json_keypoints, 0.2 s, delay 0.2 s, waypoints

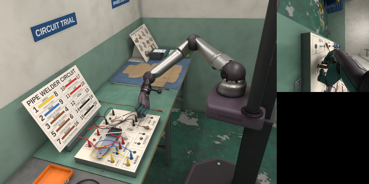R 507 212 835, 43 48 -77, -74 67 0, 10, tips 17 29 107, 17 65 108, 6 44 72, -10 40 64, -21 39 57. Base. Camera -59 1083 1591, 46 -73 -50, -86 -50 -7
{"arm": {"points": [455.9, 154.9, 927.1, 518.5, 202.2, 835.1, 496.1, 222.3, 835.1], "thumb": [17.3, 29.2, 107.2], "index": [17.5, 64.8, 107.7], "middle": [6.0, 43.9, 71.7], "ring": [-9.8, 40.1, 64.1], "little": [-21.2, 38.7, 57.2]}, "base": [0.0, 0.0, 0.000]}

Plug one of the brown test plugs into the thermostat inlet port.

{"arm": {"points": [454.6, 154.7, 925.4, 518.9, 202.0, 834.3, 494.5, 224.0, 834.5], "thumb": [17.4, 28.1, 106.4], "index": [17.2, 66.0, 107.6], "middle": [6.1, 43.3, 75.8], "ring": [-9.9, 40.1, 68.1], "little": [-21.2, 39.0, 59.8]}, "base": [-0.1, 0.5, 0.000]}
